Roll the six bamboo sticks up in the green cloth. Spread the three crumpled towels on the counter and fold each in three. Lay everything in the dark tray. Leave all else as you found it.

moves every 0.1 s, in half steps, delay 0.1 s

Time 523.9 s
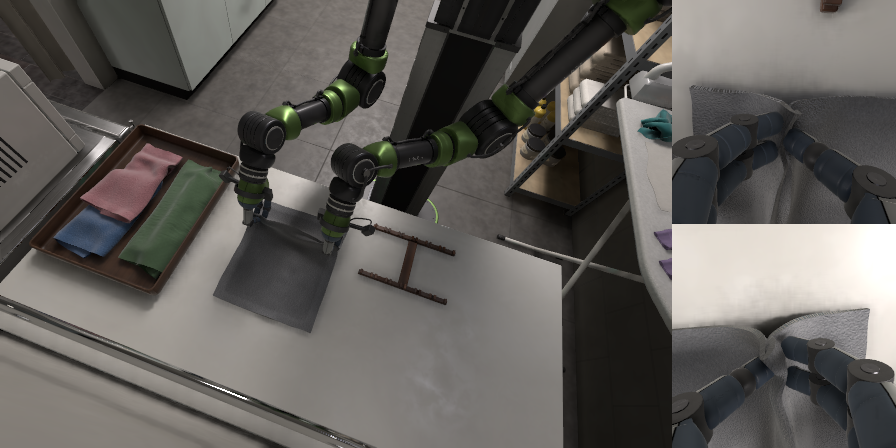C560 R469681356500600500535500594002t500486644i512506647m488506645e531641437 L516680338500600500465500406001t500508645i512492647m488489647e601630390

L502490499
hold
hold
R500498500
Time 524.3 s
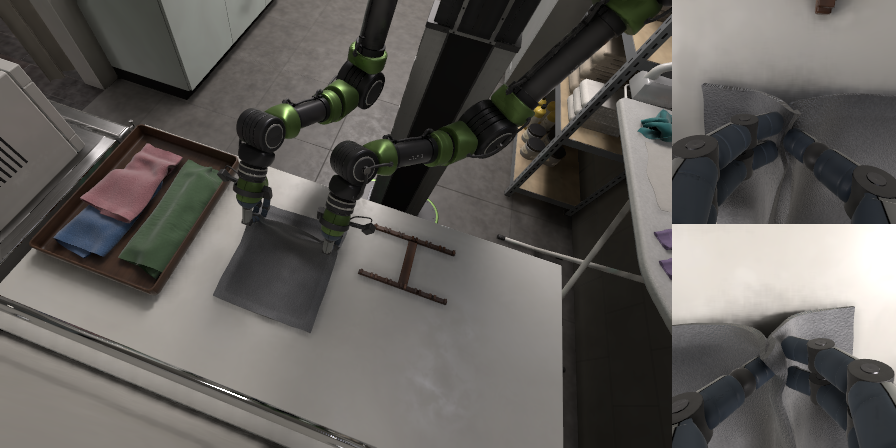C560 R469680356500600500535500594002t500486644i512506647m488506645e531641437 L516679338500600500465500406001t500508645i512492647m488489647e601630390

hold
hold
R501492498 L501494498
R501486496 L501486496
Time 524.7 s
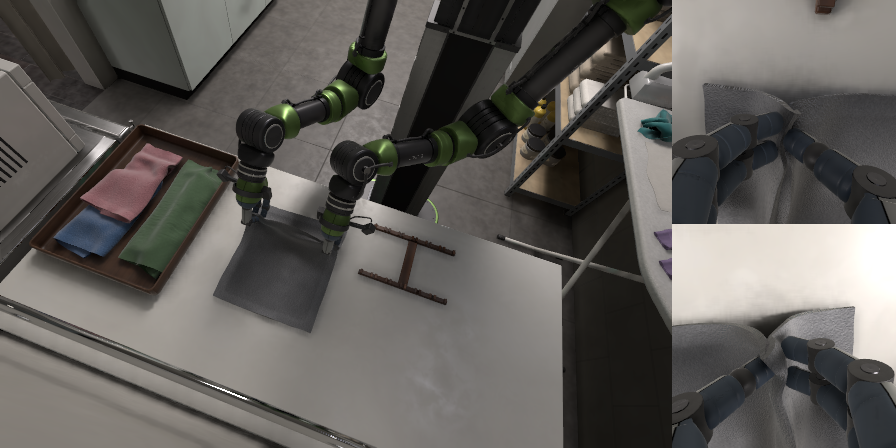C560 R469680356500600500535500594002t500486644i512506647m488506645e531641436 L516679338500600500465500406001t500508645i512492647m488490647e601629390

R497472488 L499474490
R495462483500498500500 L498462486500498500500
R494450477 L495448483500496500500
R493440475500496500500 L495440483
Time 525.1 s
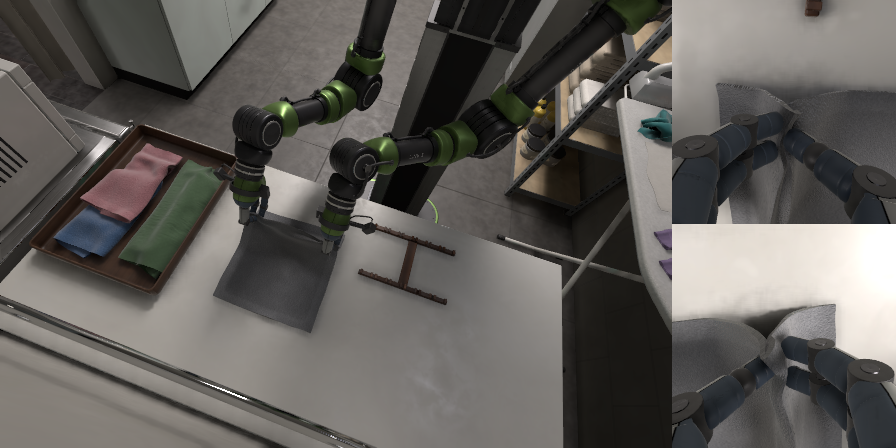C560 R468673352500600500534500594002t500486644i512506647m488506645e528640433 L515672335500600500467500406000t500508645i512492647m488490647e599628389

R494434479 L496434485
R496430485 L499432488500498500500
R500430492 L500428492
R501430498 L503430497
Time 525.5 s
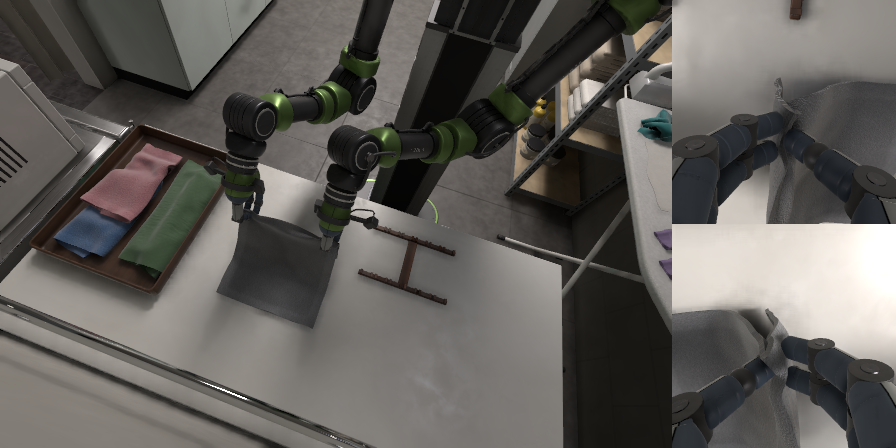C560 R467661349500600500533500594002t500486644i512506647m488506645e524639428 L514660333500600500468500405000t500508645i512492647m488490647e596626386

R502428501 L502428501
R501428504 L505430503
R503428505 L503430505
R504430507 L504428507
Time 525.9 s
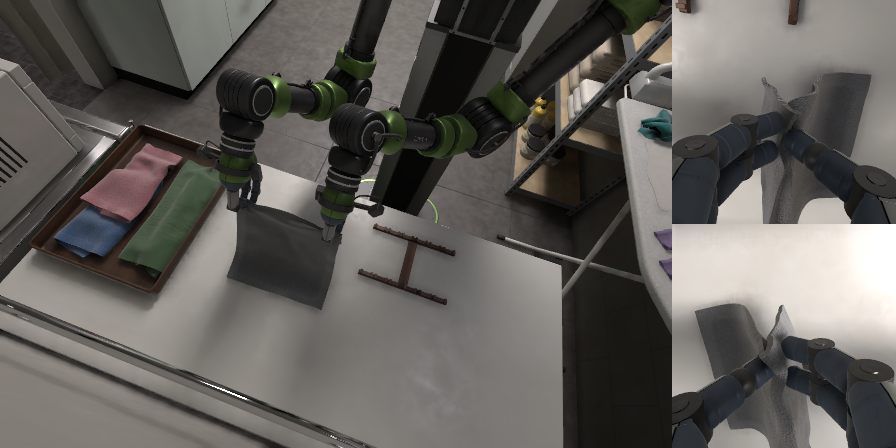C560 R467650350500600500533500594002t500486644i512506647m488506645e521638424 L514650333500600500468500405000t500508645i512492647m488490647e593624385

R505430511 L505428511
R505430513 L507430513
R506436515 L508436514
R508444514 L508444514
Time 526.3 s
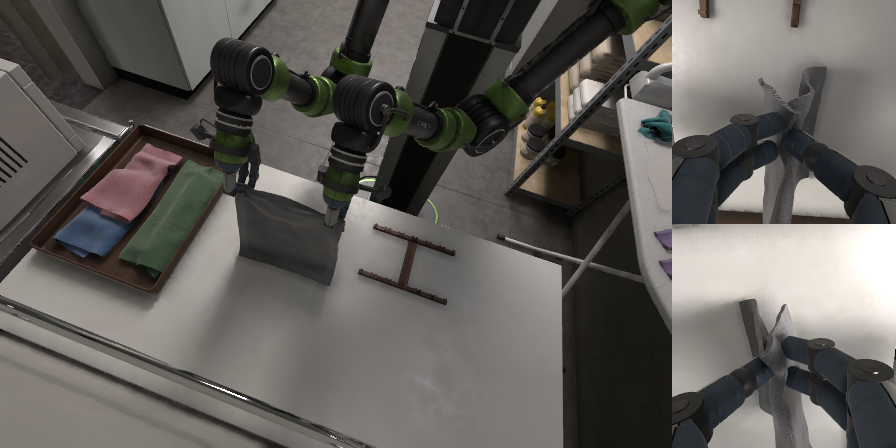C560 R467638351500600499533501594002t500486644i512506647m488506645e517636420 L514638335500600500468500405000t500508645i512492647m488490647e590621384

R507458513 L507460513500500500500
R506470509 L506472509
R503484505 L505484505
R503492503
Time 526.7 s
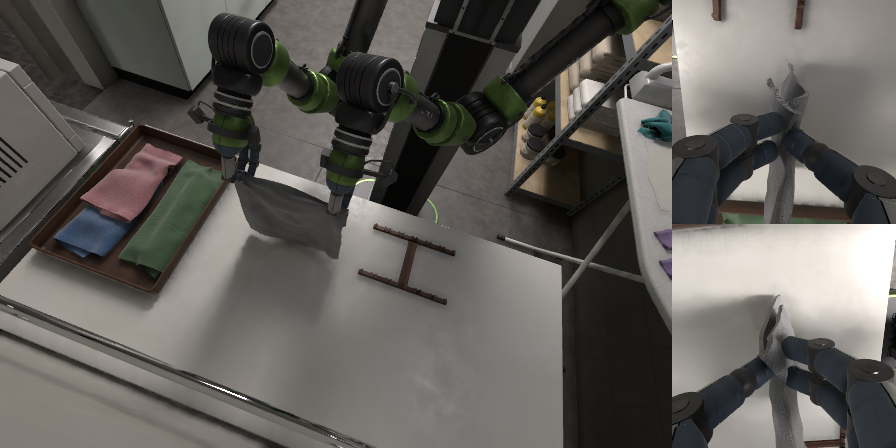C560 R468633353500600500533500594002t500486644i512506647m488506645e516635418 L515632336500600500468500405000t500508645i512492647m488490647e589620384

hold
hold
hold
hold
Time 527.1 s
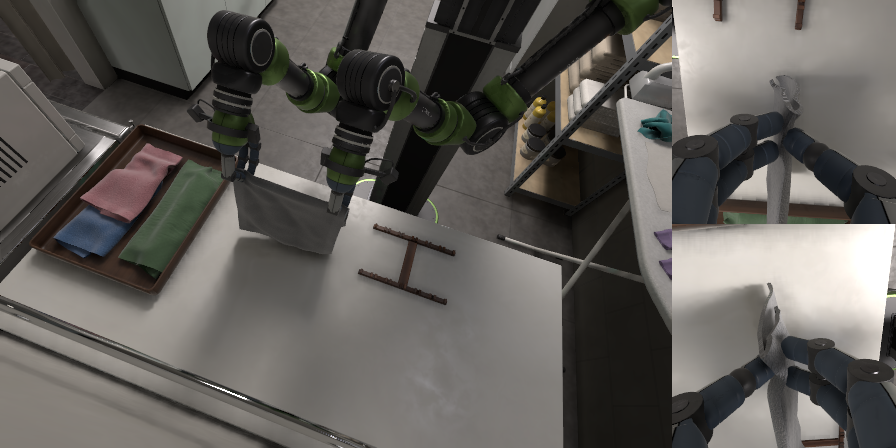C560 R468633353500600500533500594002t500487644i512506647m488506645e515635418 L515632336500600500468500405000t500508645i512492647m488490647e589620384

hold
hold
hold
hold
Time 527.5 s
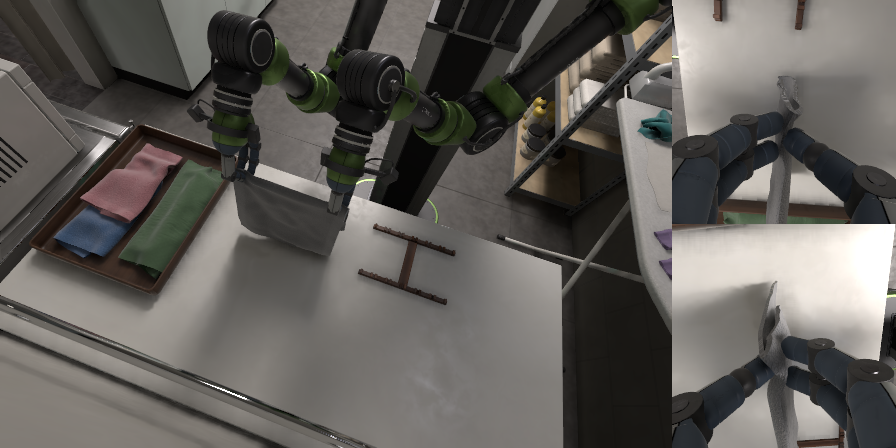C560 R468633353500600500533500594002t500487644i512506647m488506645e515635418 L515632336500600500468500405000t500508645i512492647m488490647e589620384

hold
hold
hold
hold
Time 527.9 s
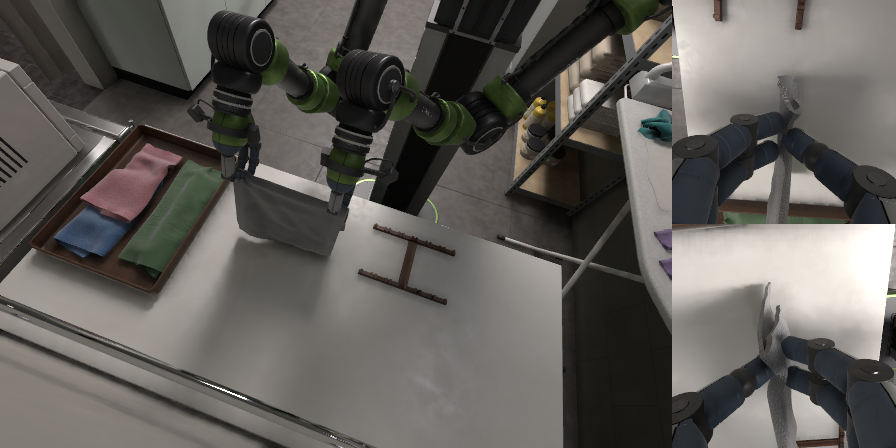C560 R468633353500600500533500594002t500487644i512506647m488506645e515635418 L515632336500600500468500405000t500508645i512492647m488490647e589620384

hold
hold
hold
hold
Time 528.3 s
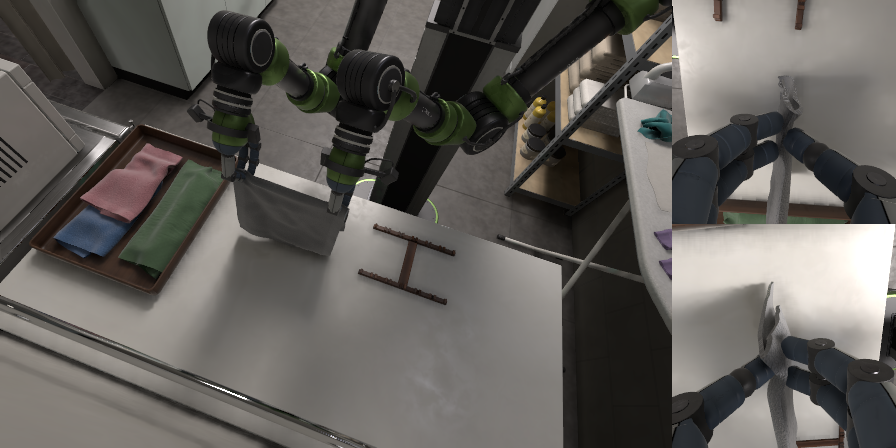C560 R468633353500600500533500594002t500487644i512506647m488506645e515635418 L515632336500600500468500405000t500508645i512492647m488490647e589620384

hold
hold
hold
hold
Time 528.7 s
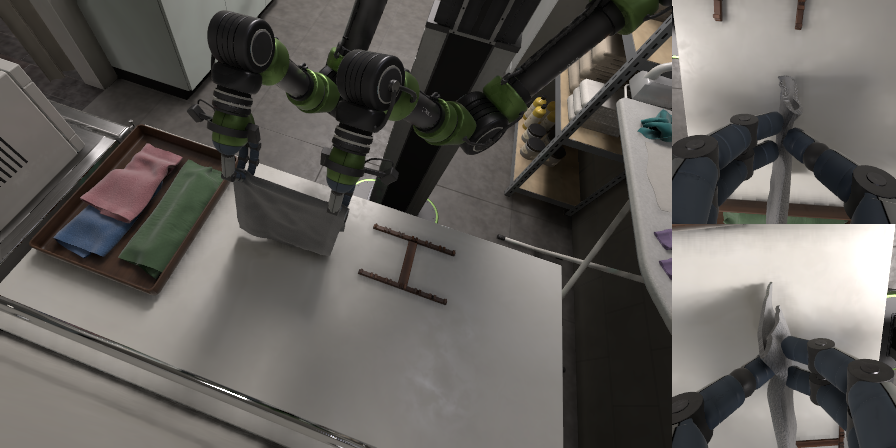C560 R468633353500600500533500594002t500487644i512506647m488506645e515635418 L515632336500600500468500405000t500508645i512492647m488490647e589620384

hold
hold
hold
hold
